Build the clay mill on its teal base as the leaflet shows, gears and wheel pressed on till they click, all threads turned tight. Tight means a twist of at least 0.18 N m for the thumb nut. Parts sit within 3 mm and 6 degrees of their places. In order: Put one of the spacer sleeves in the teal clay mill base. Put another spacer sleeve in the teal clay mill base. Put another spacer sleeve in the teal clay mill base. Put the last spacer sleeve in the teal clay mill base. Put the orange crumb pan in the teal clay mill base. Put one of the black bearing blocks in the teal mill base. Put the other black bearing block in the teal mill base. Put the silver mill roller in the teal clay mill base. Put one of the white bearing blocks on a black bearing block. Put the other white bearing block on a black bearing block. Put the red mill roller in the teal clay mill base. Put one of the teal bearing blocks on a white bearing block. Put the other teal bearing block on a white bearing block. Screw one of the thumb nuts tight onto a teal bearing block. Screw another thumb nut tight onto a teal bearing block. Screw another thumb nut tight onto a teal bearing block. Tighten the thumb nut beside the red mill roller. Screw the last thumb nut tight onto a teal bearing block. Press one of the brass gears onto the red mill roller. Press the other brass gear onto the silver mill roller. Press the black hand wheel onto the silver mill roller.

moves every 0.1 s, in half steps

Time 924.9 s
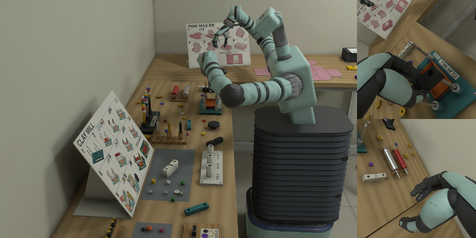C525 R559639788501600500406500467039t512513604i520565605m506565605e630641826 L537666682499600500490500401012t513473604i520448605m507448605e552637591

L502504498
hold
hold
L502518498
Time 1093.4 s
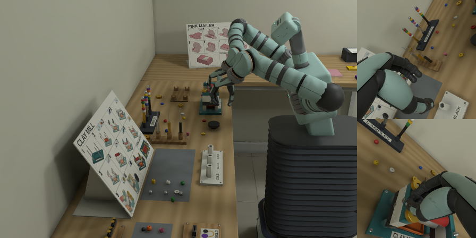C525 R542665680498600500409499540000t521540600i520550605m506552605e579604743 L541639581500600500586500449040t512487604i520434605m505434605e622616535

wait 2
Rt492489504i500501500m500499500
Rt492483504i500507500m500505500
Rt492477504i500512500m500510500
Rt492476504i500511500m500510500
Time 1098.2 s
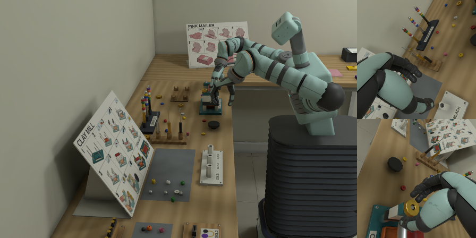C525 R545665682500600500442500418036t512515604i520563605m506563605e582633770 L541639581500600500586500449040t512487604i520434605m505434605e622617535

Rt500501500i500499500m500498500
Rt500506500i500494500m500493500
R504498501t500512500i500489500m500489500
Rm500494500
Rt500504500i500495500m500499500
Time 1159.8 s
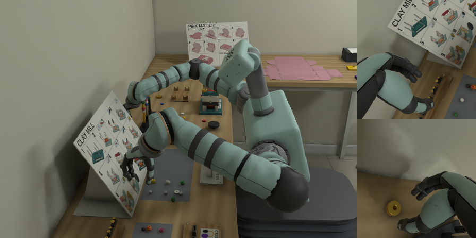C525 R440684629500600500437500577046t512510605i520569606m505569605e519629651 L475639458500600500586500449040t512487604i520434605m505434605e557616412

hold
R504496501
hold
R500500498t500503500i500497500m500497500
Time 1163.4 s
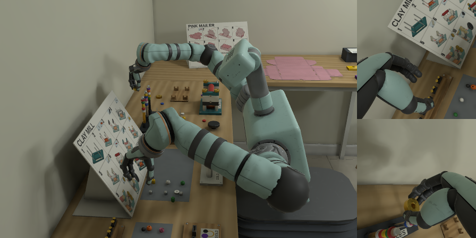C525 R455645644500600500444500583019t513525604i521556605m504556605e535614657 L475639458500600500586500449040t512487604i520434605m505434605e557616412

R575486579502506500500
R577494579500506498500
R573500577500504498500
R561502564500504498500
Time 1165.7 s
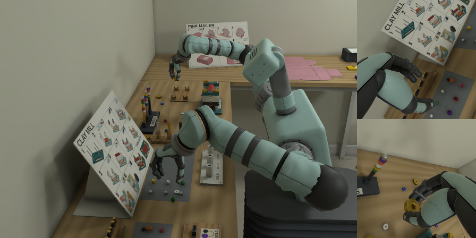C525 R499644667499600500448500586020t511524604i519556605m506557605e578619668 L497638458499600500586501450040t512487604i520434605m505434605e576616412

R492502499t504522492 B465497500
B482498500
hold
hold
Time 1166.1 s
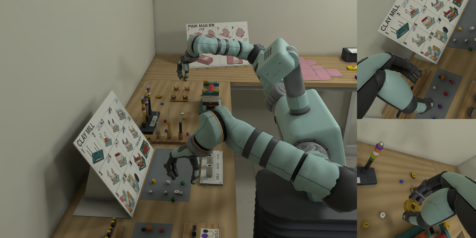C525 R504645667500600500448500586020t512524604i519556605m506556605e586619668 L502639458500600500586500450040t512487604i520434605m505434605e583617412

hold
hold
hold
hold
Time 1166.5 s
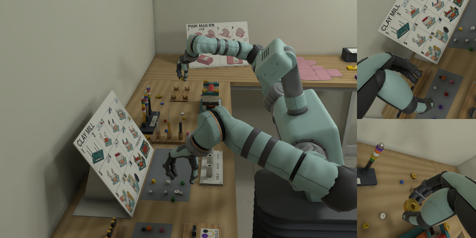C525 R504644667500600500448500586020t512524604i519556605m506556605e587619668 L503638457500600500586500450040t512487604i520434605m505434605e584616412

hold
hold
hold
R507496503
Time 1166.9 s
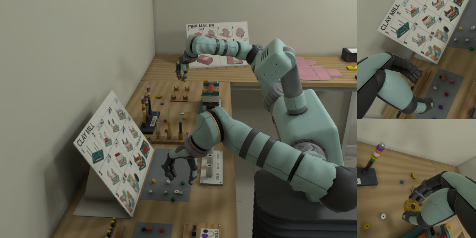C525 R504645667500600500448500586020t512524604i519556605m506556605e586619668 L502639458500600500586500450040t512487604i520434605m505434605e584616412

R523500519
R540508538
R553516553
R561520564
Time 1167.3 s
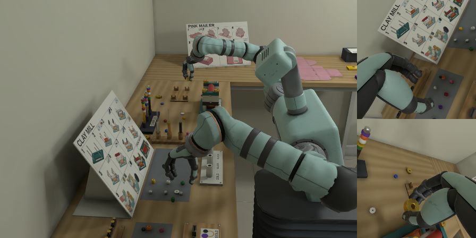C525 R513648676500600500448500586020t512524604i519556605m506556605e595621669 L502639458500600500586500450040t512487604i520434605m505434605e584616412

R566520569500502500500
R568520570500504500500
R567518567500506500500
R565518567500508500500
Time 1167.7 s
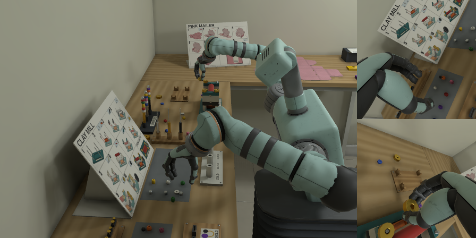C525 R527653692500600500451500587020t513524604i519556605m506556605e611624669 L502639458500600500586500450040t512487604i520434605m505434605e584616412

R567518567500508500500i499489497m499490496e550520495
R567518567500508500500e546522494
R567518567500508500500e542518492
R565520565500508498500
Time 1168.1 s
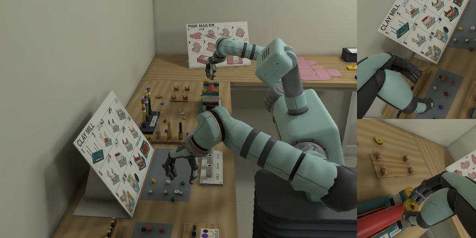C525 R541658707500600499457500590020t513524604i519556605m506556605e622629668 L502639458500600500586500450040t512487604i520434605m505434605e584616412

R553516553502506498500
R539512540502504500500
R521506520
R507500505
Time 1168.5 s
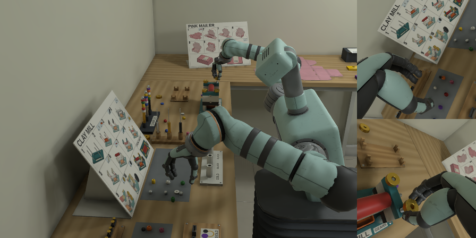C525 R548661714500600500459500591019t513524604i519556605m505556605e627630666 L502639458500600500586500450040t512487604i520434605m505434605e584616412

hold
hold
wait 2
R502498498502500500500
R500500498504500501500
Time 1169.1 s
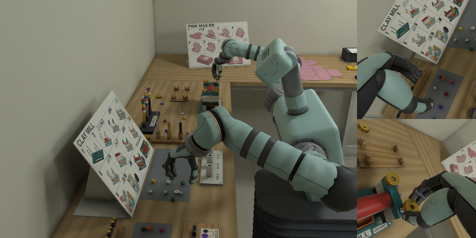C525 R548661714500600501459499591019t513524604i519556605m505556605e627630666 L502639458500600500586500450040t512487604i520434605m505434605e584616412

R501504496504500501500
R502506498
R502506500502500500500
R502508498
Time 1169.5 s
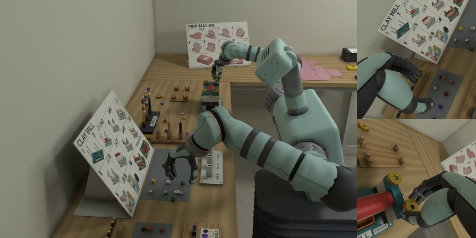C525 R548663714500600503459497591019t513524604i519556605m505556605e628630666 L502639458500600500586500450040t512487604i520434605m505434605e584616412

R502510498
R502506500t501522492i499489497
R502502500
hold
hold
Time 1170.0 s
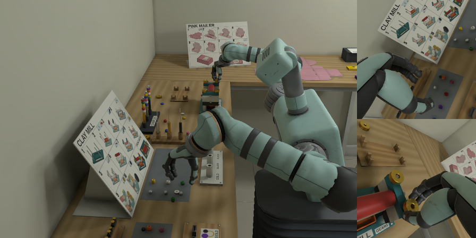C525 R548664714499600503459497591019t513524604i520556605m505556605e628630666 L502639457500600500586500450040t512487604i520434605m505434605e584616412

R500500500496500499500t500511497i499495499m500495499
R498498500494500499500t501500500i499500500m500499500
R498500500496500499500t500499500i500501500m500501500
R498500500t500499500i500502500m500502500
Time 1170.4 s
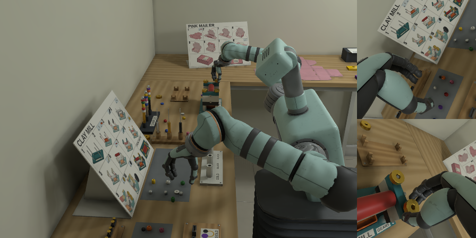C525 R547664714500600500459500591023t512522605i519557605m505558605e627630666 L502639458500600500586500450040t512487604i520434605m505434605e584616412

R498498498t500499500i500502500m500502500
R495496495t500498500i500503500m500503500
R481496490t501493500i500506500m500506500e482500507
R473498483e474498509
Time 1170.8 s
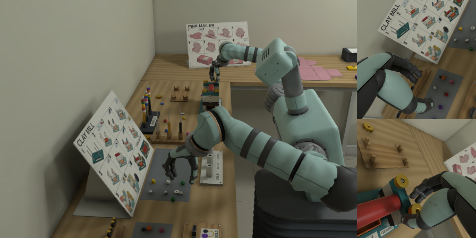C525 R544664712500600500459500591032t513517605i519562605m506562605e625630667 L502639458500600500586500450040t512487604i520434605m505434605e584616412

R487496473t500496500m500502500e491498502
R514496470e515502495
R554496496e541514485
R578496529e548520483
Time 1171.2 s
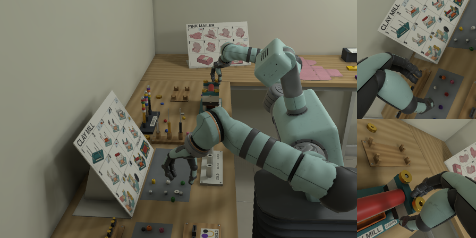C525 R549664710500600501458499591042t513515605i521567606m508573606e628631666 L502639457500600500586500450040t512487604i520434605m505434605e584616412

R550498558e513512496
R500498563i498492500m498492499e464494516
R447498525m499498500e437482523
R419498477i500499500e437478519
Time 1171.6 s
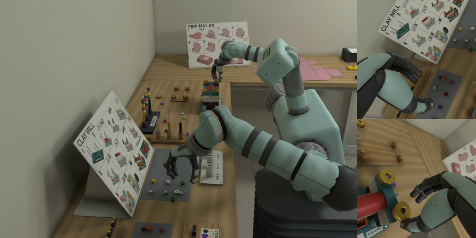C525 R547664718500600500459500591041t505510604i520563606m505563605e625631667 L503639458500600499586500450040t512487604i520434605m505434605e584616412

R452498442m500501500e478492506
R506496434t509509501
R562496473t503504500
R585494522t501501500
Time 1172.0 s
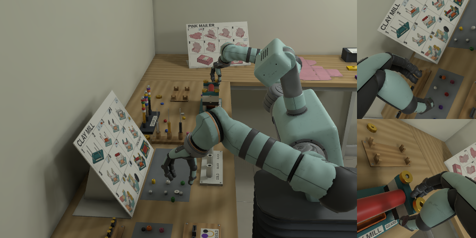C525 R548664710500600501458499591042t513515605i521566606m507573607e628631666 L502639457500600500586500450040t512487604i520434605m505434605e584616412

R554498559e513514496
R500498563m499492499e464500516
R445498524m500498500e439484523
R419498477e437478519
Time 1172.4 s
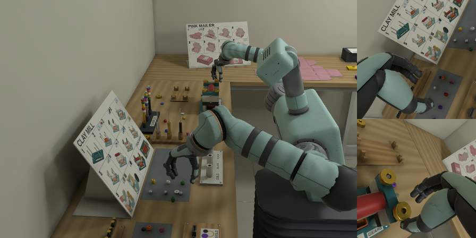C525 R547664718500600500459500591042t505509604i520564605m505563605e625632667 L503638458500600500586500450040t512487604i520434605m505434605e584616412

R454496442e481490505
R508496434t508509500e526506493
R562496475t502503500e556516482
R585496524e555520480
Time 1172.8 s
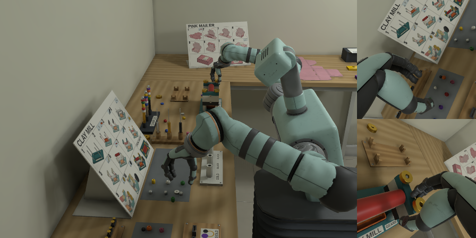C525 R549664710500600501458499591042t513515605i521567606m507573607e628632666 L502639457500600500586500450040t512487604i520434605m505434605e584616412

R554498559e511512496
R498498563m499493499e463494515
R445498524e439482523
R421498477m500500499e439478519
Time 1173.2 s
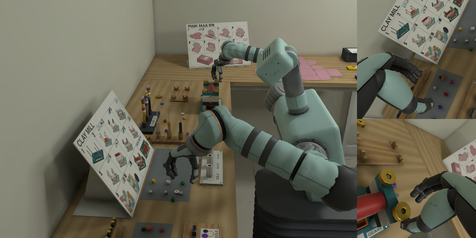C525 R546664718500600500459500591042t505509604i520564605m505563605e625632667 L503639458500600500586500450040t512487604i520434605m505434605e584616412

R454496442m500501500e481490505
R508498434t509509500m500501500e526504491
R562496475t502503500e556518482
R585494524e557526480
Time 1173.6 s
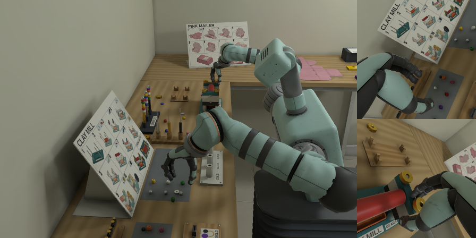C525 R548664710500600501458499591042t513515605i521566606m507573607e628633666 L502639457500600500586500450040t512487604i520434605m505434605e584616412

R554498559m498493499
R500498563m499492499
R445498524m500498500
R419498477
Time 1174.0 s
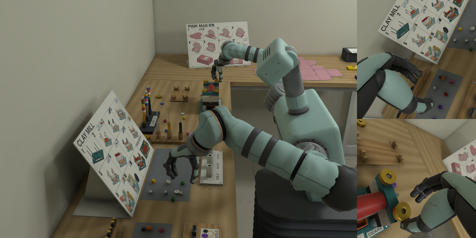C525 R546665718500600500459500591042t505509604i520564605m505563605e625632667 L503639458500600500586500450040t512487604i520434605m505434605e584616412

R454496442e483494505
R508498434t509509500e526512493
R564496475t503504500e554522482
R587494524t500501500e555524480
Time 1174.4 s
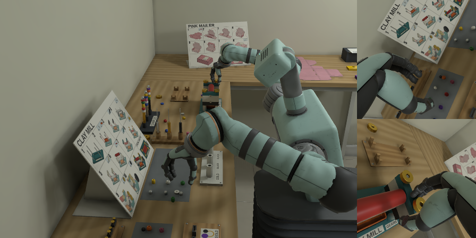C525 R549664710500600501458499591042t513515605i521566606m508573607e628633666 L502639457500600500586500450040t512487604i520434605m505434605e584616412

R554498559e513512496
R508498567m498492498e471494513
R488498544m499498500e465490514
R491498517
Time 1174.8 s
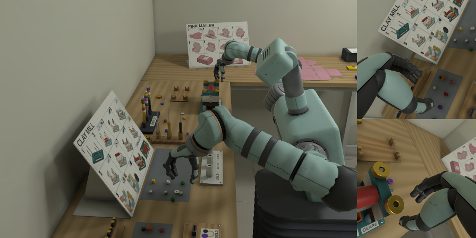C525 R551665721500600500459500591036t513515605i520564605m505563605e627634667 L503639458500600500586500450040t512487604i520434605m505434605e584616412

Rm500501500
hold
hold
hold
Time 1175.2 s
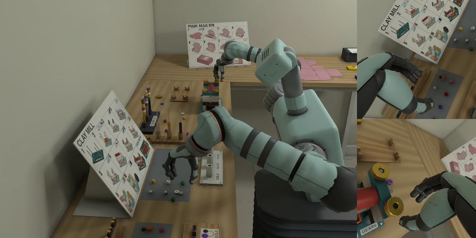C525 R551664721500600500459500591036t513515605i520564605m505564605e627634667 L503639458500600500586500450040t512487604i520434605m505434605e584617412

R459498480
R425498457
R455498437t505501500
R504498434t512509501e526510493
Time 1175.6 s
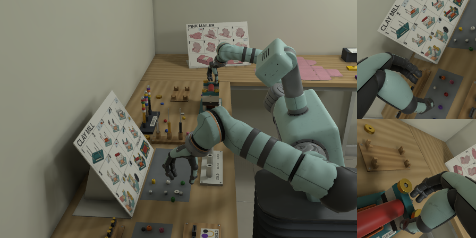C525 R543665711500600501459500591038t511513605i520564605m505564605e623631668 L502639458500600500586500450040t512487604i520434605m505434605e583617412

R560496475t504504500e554526484
R585494522t501501500e557526480
R552498557t499500500e513512496
R500498563m499493499e463492515
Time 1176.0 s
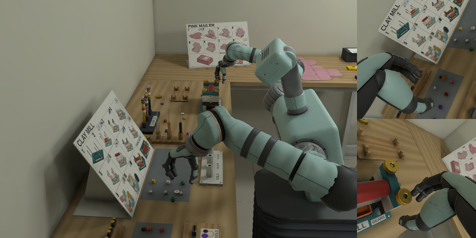C525 R553665717500600500458500591037t513515605i520565606m505565605e631636665 L503638458500600500586500450040t512487604i520434605m505434605e584616412

R445498524m500498500e437476523
R419498477e439476519
R454496441e483492505
R508496434t510510500e528508491
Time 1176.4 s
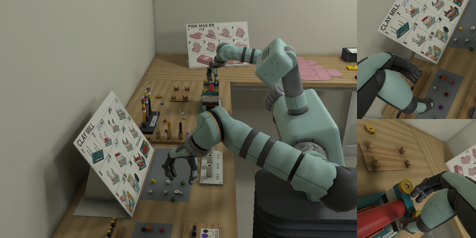C525 R542665711500600500459500591038t511513605i520564605m505563605e622632668 L502639458500600500586500450040t512487604i520434605m505434605e583616412

R564496475t503504500e554522482
R585494524t501501500e555524480
R552498559t499500500e513512496
R500498563498502500500m499493499e467496514
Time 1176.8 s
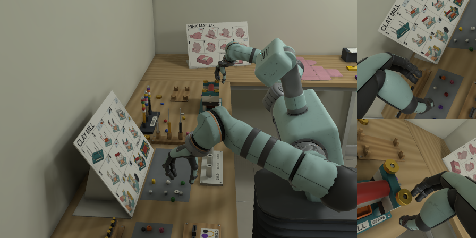C525 R553665717500600500458500591036t513516605i520565606m505564605e631636665 L503638458500600500586500450040t512487604i520434605m505434605e584616412

R447498525m500498500
R419498477
R454496441
R508496434t510509501m500501500
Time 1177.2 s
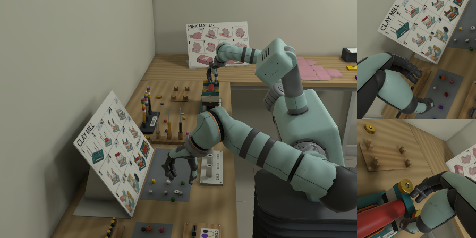C525 R542665711501600500459500591037t511513605i520564605m505563606e622632668 L502639458500600500586500450040t512487604i520434605m505434605e583616412

R562496475t503503500e556526482
R585494524e554534482
R554498559m498493499e513516496
R502498564m498492498e469494513
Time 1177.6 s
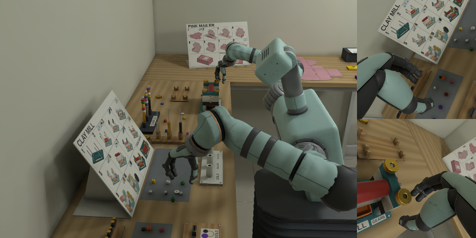C525 R553665717500600499459500591037t513515605i520565606m506565606e631637665 L503639458500600500586500450040t512487604i520434605m505434605e584616412

R445498524m500498500e443478520
R419498477e442472518
R454498442e481488505
R508496434t509510501e528508491
